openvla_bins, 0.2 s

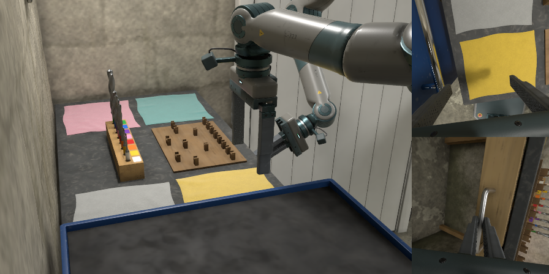R 145 69 1440, -84 54 -4, -46 -74 -49, 12. L 89 31 960, 1 91 41, -29 -39 87, 128. Camera 1378, -1 -91 -41

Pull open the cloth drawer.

146 126 133 128 128 128 0 128 128 128 128 128 128 255
